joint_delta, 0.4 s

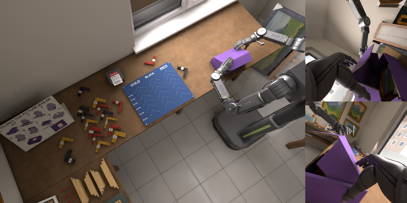R joints 34 26 -47 55 115 -58 -81, 517 -97 859, -9 49 -87, 36 83 43, 81, tips 12 -10 103, 18 86 105, 4 90 105, -10 90 102, -24 88 86. L joints 4 32 -22 86 122 -55 -120, 453 112 916, 44 -63 -64, 6 73 -68, 81, tips 13 11 103, 17 -81 106, 3 -90 105, -10 -90 102, -23 -88 85. Torso joints 849. Base. Camera 60 1050 2444, 27 -17 -95, -53 -85 -1

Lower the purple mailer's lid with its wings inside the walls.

R497500500502498504499499t500500500i500504498m500500500r500500500l500500500 L414589478670447684674500t500500500i500495499m500500500r500500500l500499500 B500500500
